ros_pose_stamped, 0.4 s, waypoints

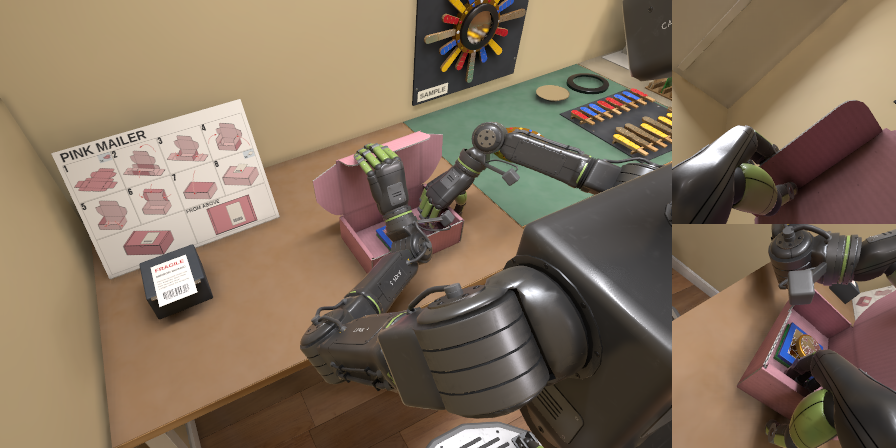R 507 -101 19, 4 -3 -100, 1 100 -3, 38, tips 15 21 124, 21 74 125, 5 75 125, -12 74 122, -28 76 110. L 590 43 220, 100 3 7, 7 3 -100, 0, tips 15 -38 124, 20 -53 125, 4 -52 126, -14 -52 123, -28 -59 109. Base. Camera -115 400 786, 67 -25 -70, -41 -91 -8
right_pose: {position: {x: 0.5075, y: -0.1011, z: 0.0186}, orientation: {x: 0.005, y: 1.000, z: -0.017, w: 0.019}}
right_gripper: {position: 0.0382}
right_thumb: {thumb_x: 0.0153, thumb_y: 0.0212, thumb_z: 0.1242}
right_index: {index_x: 0.0212, index_y: 0.0737, index_z: 0.1251}
right_middle: {middle_x: 0.0045, middle_y: 0.0750, middle_z: 0.1253}
right_ring: {ring_x: -0.0122, ring_y: 0.0737, ring_z: 0.1217}
right_little: {little_x: -0.0276, little_y: 0.0755, little_z: 0.1096}
left_pose: {position: {x: 0.5897, y: 0.0433, z: 0.2200}, orientation: {x: -0.483, y: 0.482, z: -0.502, w: 0.531}}
left_gripper: {position: 0.0000}
left_thumb: {thumb_x: 0.0147, thumb_y: -0.0377, thumb_z: 0.1244}
left_index: {index_x: 0.0205, index_y: -0.0533, index_z: 0.1247}
left_middle: {middle_x: 0.0038, middle_y: -0.0522, middle_z: 0.1257}
left_ring: {ring_x: -0.0137, ring_y: -0.0525, ring_z: 0.1229}
left_little: {little_x: -0.0279, little_y: -0.0588, little_z: 0.1087}
base: {forward: 0.0000, left: 0.0000, turn_left: 0.000}

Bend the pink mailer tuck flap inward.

right_pose: {position: {x: 0.5064, y: -0.1031, z: 0.0111}, orientation: {x: 0.006, y: 0.999, z: -0.026, w: 0.018}}
right_gripper: {position: 0.0238}
right_thumb: {thumb_x: 0.0153, thumb_y: 0.0263, thumb_z: 0.1231}
right_index: {index_x: 0.0211, index_y: 0.0700, index_z: 0.1249}
right_middle: {middle_x: 0.0045, middle_y: 0.0706, middle_z: 0.1245}
right_ring: {ring_x: -0.0122, ring_y: 0.0732, ring_z: 0.1217}
right_little: {little_x: -0.0276, little_y: 0.0750, little_z: 0.1096}
left_pose: {position: {x: 0.5908, y: 0.0434, z: 0.2188}, orientation: {x: -0.485, y: 0.479, z: -0.503, w: 0.531}}
left_gripper: {position: 0.0378}
left_thumb: {thumb_x: 0.0147, thumb_y: -0.0186, thumb_z: 0.1244}
left_index: {index_x: 0.0205, index_y: -0.0750, index_z: 0.1250}
left_middle: {middle_x: 0.0039, middle_y: -0.0746, middle_z: 0.1262}
left_ring: {ring_x: -0.0128, ring_y: -0.0746, ring_z: 0.1214}
left_little: {little_x: -0.0281, little_y: -0.0760, little_z: 0.1094}
base: {forward: -0.0003, left: -0.0002, turn_left: 0.000}
